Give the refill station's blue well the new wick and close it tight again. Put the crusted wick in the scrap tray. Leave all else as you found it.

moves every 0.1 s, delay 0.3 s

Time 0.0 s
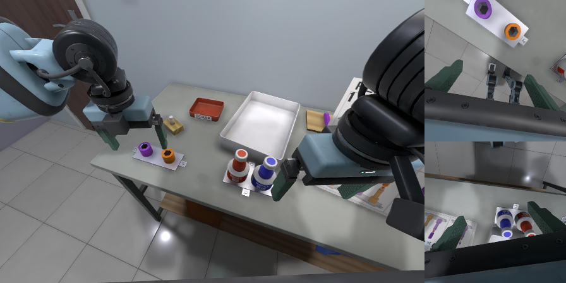C548 R542566278500600499400500497110e615537284 L454575314500600500600500504110e387533280

hold
B501500495
B504500484
B508500468
B512500454
B514500443
B516500435
B517500432
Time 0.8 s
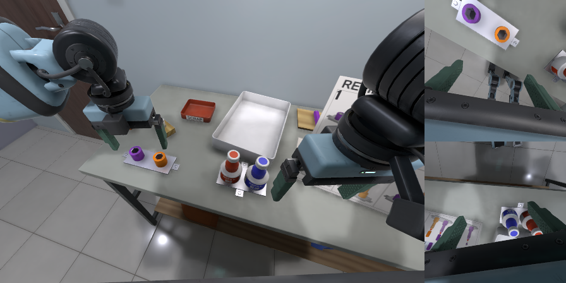C548 R542566278500600499400500497110e613537285 L455575314500600500600500504110e385533277

B517500432
B516500437
B514500445
B511500456
B507500469
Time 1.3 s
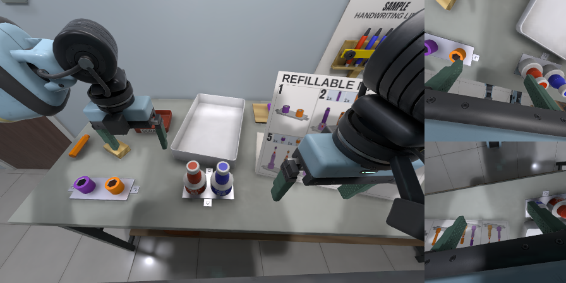C548 R542566278500600499400500497110e613537285 L454575314500600500600500504110e385533276

B503500485
hold
hold
hold
hold
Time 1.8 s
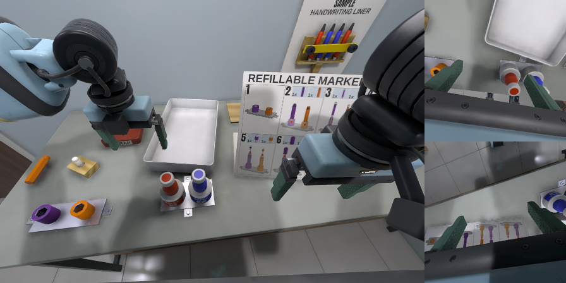C548 R541566278499600499400499497110e615537284 L454575314500600500600500504110e387533280

R489503505500500500460e492491505 L489499494500500500460
R475505510500500500460e484481511 L476498486500500500460
R462507515500500500460e471482518 L464498479500500500460
R456510519500500500463e460494523 L458498475500500500460
R453511520e457500523 L458497475500500500460
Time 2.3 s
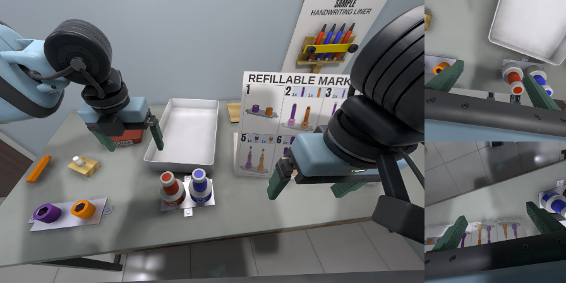C548 R538568280500600499400500497098e613536285 L451575312500600500600500504100e385533279

R453510520e456502520 L462497478
R453510520 L471498483
R453511520 L481499488
R455510519 L491499495
R459510517 L497500499
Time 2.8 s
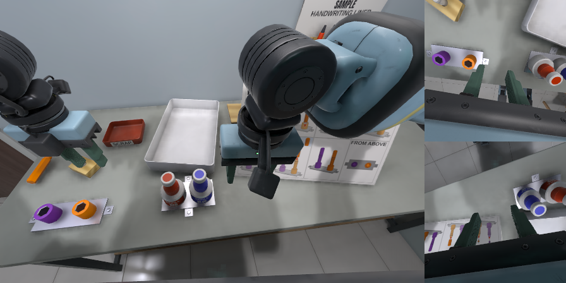C548 R514573290500600499400500497054e593532296 L430574300500600501600500504039e368534260

R470507513
R480504509
R490502504
R497501501501500500500
hold
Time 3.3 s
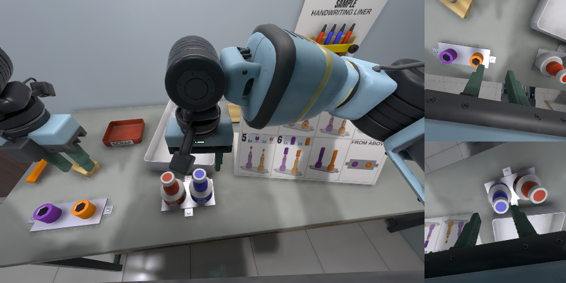C548 R493578299500600499400500497054e571534301 L426574298500600500600500504039e365535254

hold
R501506500500511500500
R500512500500522500500
R500519500500530501500e502505500
R499523500500535501500
